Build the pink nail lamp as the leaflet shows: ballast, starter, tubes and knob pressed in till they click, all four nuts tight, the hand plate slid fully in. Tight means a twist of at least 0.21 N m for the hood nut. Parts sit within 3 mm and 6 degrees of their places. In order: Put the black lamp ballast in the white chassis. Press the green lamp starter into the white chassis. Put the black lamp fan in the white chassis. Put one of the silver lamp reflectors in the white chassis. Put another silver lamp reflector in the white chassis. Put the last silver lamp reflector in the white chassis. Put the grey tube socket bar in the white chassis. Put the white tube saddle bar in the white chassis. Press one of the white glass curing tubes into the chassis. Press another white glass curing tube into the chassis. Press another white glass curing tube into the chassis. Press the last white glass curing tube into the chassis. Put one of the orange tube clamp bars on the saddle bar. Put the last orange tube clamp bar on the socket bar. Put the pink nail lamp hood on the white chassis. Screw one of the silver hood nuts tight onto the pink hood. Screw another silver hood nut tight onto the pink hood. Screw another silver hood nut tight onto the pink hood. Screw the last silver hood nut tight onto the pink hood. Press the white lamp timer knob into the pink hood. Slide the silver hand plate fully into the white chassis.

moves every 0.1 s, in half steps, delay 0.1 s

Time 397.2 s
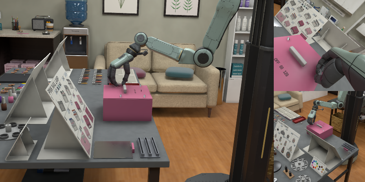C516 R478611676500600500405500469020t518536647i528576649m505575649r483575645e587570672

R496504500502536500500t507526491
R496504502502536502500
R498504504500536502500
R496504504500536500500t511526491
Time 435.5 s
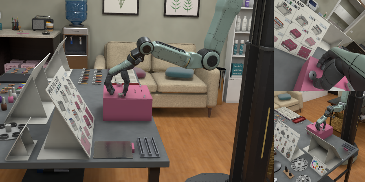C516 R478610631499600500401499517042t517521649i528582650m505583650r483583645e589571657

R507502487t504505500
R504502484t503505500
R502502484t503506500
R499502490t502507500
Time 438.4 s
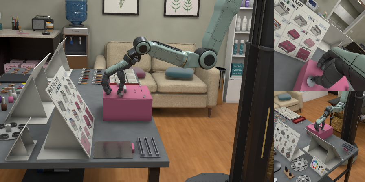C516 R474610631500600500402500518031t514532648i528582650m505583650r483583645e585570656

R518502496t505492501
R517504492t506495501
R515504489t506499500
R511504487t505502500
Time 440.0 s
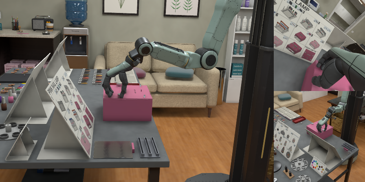C516 R476610623500600500402500517036t523527649i528582650m505583650r483583645e584569653

R483504514t497508498
R486502517t495504499
R492502519t494501500i499502500
R498502520t494497501
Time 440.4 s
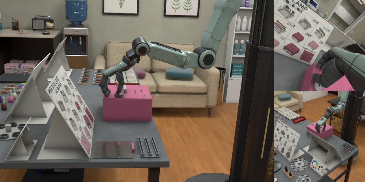C516 R472610625500600500402500517025t524537647i528581650m505583650r483583645e582568653

R502502518t495495501
R504504518t496492501
R508504517t496491501
R513504515t496489502
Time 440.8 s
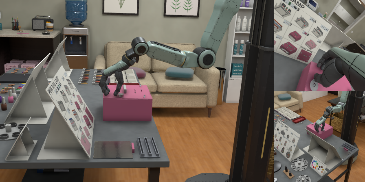C516 R471610628499600500402500518025t520538647i527583650m505583650r483583645e583569655

R517504514t497487502i501500500
R519502508t499486502
R520504504t501486502
R520504498t503488502
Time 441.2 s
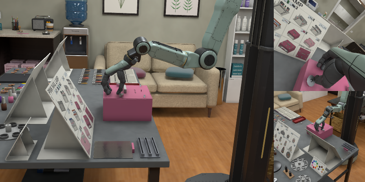C516 R474610631500600500402500518030t515534648i527583650m505583650r483583645e585570656

R518504496t504490501
R517504492t506493501
R517504488t507495501
R513504485t507499501
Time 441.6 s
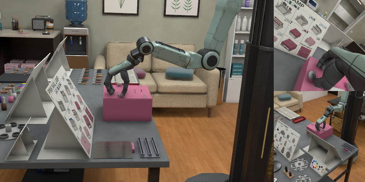C516 R478610631500600500402500517040t515524649i528583650m505583650r483583645e588571657

R508504485t505501501
R504504484t504503500
R502504484t504504500
Rt503505500
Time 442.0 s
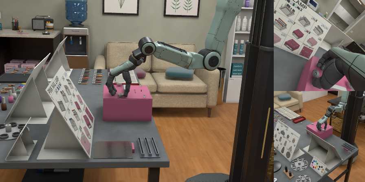C516 R480610627500600500402500517040t520523649i528583650m505583650r483583645e589571656

R500504496t503505500
Rt503506499
Rt502506499
R496504498t502507499
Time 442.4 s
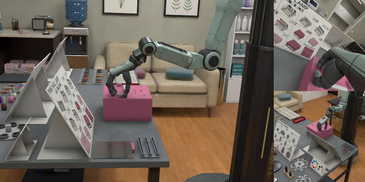C516 R480610627500600500401500517038t520526649i528583650m505583650r483583645e589571656

R495504491
R491504487t502508499
R487504485t503508499
R483504486t504509499
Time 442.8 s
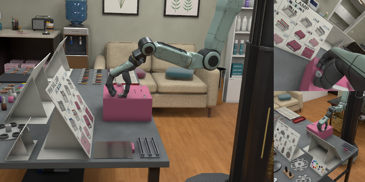C516 R479610625500600500401500517038t518526649i528583650m505583650r483583645e588570655

R481504490t504510499
R478504494t504512498
R476504500t503513498
R477504506t501514498
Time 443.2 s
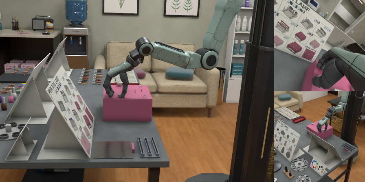C516 R476610623500600500401500517034t523529649i528583650m505583650r483583645e585569654

R483502510t498508499
R487502513t496504499
R490502515t496499500
R492502515t496496500i499501501
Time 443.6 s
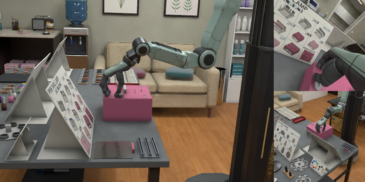C516 R472611624500600500402500517024t523539647i528582649m505583650r483583645e583568653

R496502518t495494501
R500502518t496492501
R504504517t496491501
R508504517t496489501
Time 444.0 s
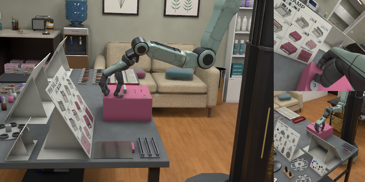C516 R471610628499600500402499517026t521538647i527583650m505583650r483583645e582568654

R515504515t496488502
R519504514t495486502
R521504510t496484503
R522506504t498483503
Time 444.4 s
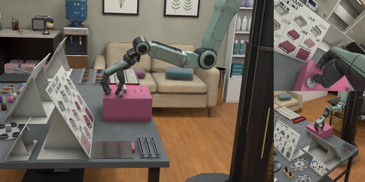C516 R473610631500600500402500518029t516535647i527583650m505583650r483583645e584569656

R520504498t502487502
R519504494t504491501i501499499
R515504491t504496501
R515504489t505499501
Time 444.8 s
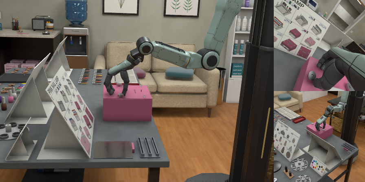C516 R477610631500600500402500517041t515522649i527582650m505583650r483583645e588570657

R513504485t505501500
R510504483t505502500
R506504480t506502500
R504504482t505503500
